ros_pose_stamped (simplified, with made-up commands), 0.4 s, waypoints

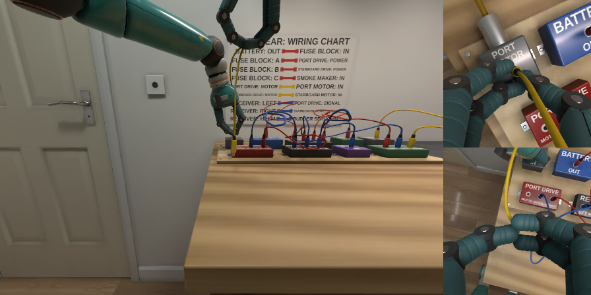R 521 -44 251, 39 14 -91, 27 -96 -3, 0, tips 0 -8 129, 12 3 130, -12 3 130. L 687 -39 69, 24 -29 -93, -47 -87 15, 0, tips 0 9 145, 12 -11 147, -12 2 143. Base. Head 0 13. Camera 191 0 123, 98 0 -22, 0 -100 0
right_pose: {position: {x: 0.5214, y: -0.0444, z: 0.2512}, orientation: {x: -0.968, y: -0.131, z: -0.210, w: 0.043}}
right_gripper: {position: 0.0000}
right_thumb: {thumb_x: 0.0000, thumb_y: -0.0075, thumb_z: 0.1293}
right_index: {index_x: 0.0115, index_y: 0.0029, index_z: 0.1299}
right_middle: {middle_x: -0.0115, middle_y: 0.0032, middle_z: 0.1304}
left_pose: {position: {x: 0.6873, y: -0.0392, z: 0.0693}, orientation: {x: 0.954, y: -0.230, z: 0.152, w: 0.115}}
left_gripper: {position: 0.0000}
left_thumb: {thumb_x: 0.0000, thumb_y: 0.0089, thumb_z: 0.1452}
left_index: {index_x: 0.0115, index_y: -0.0112, index_z: 0.1471}
left_middle: {middle_x: -0.0115, middle_y: 0.0023, middle_z: 0.1430}
base: {forward: 0.0000, left: 0.0000, turn_left: 0.000}
head: {pan: 0.000, tilt: 0.219}

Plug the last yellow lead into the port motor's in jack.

right_pose: {position: {x: 0.5212, y: -0.0444, z: 0.2508}, orientation: {x: -0.968, y: -0.131, z: -0.209, w: 0.043}}
right_thumb: {thumb_x: 0.0000, thumb_y: -0.0035, thumb_z: 0.1267}
right_index: {index_x: 0.0115, index_y: 0.0006, index_z: 0.1287}
right_middle: {middle_x: -0.0115, middle_y: -0.0006, middle_z: 0.1289}
left_pose: {position: {x: 0.6871, y: -0.0393, z: 0.0700}, orientation: {x: 0.954, y: -0.230, z: 0.152, w: 0.116}}
left_gripper: {position: 0.0122}
left_thumb: {thumb_x: 0.0000, thumb_y: 0.0183, thumb_z: 0.1444}
left_index: {index_x: 0.0115, index_y: -0.0200, index_z: 0.1465}
left_middle: {middle_x: -0.0115, middle_y: -0.0121, middle_z: 0.1441}
base: {forward: 0.0000, left: -0.0001, turn_left: 0.000}
